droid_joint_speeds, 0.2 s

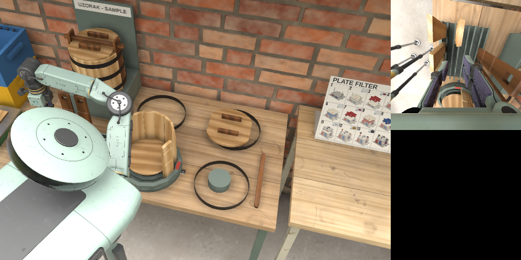R joints -26 116 -83 82 -64 100 -6, 396 509 253, -1 -1 -100, 88 47 -1, 33. Torso joints 618. Base. Camera -174 -586 1423, 56 36 -75, 57 -82 3

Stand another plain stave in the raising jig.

[-0.60, -0.03, -0.27, -0.67, -0.08, 0.04, 0.24, 0.73, 0.000, 0.000, 0.000, 0.00]
